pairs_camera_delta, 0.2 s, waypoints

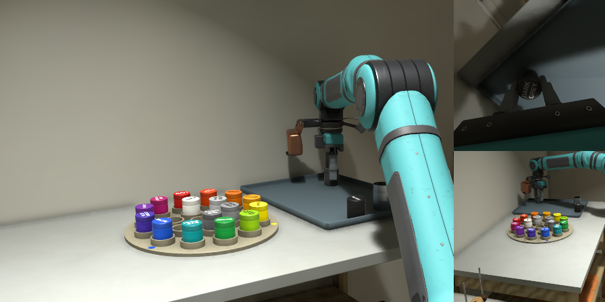R 297 65 1465, 4 98 17, -1 17 -99, 40. Camera 362, -5 -98 -17

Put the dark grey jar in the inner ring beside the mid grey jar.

position x=+0 y=-10 z=-2 rotation rx=-0.1 ry=+0.0 rz=+0.0 grip=-6
